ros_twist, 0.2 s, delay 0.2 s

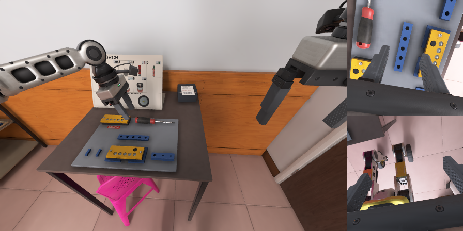R 301 -205 314, 0 0 -100, 0 -100 0, 110. L 475 197 167, 0 -26 -97, -100 -1 0, 48. Base. Camera 124 5 461, 75 5 -66, 6 -100 0

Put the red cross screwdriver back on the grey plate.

finished: true
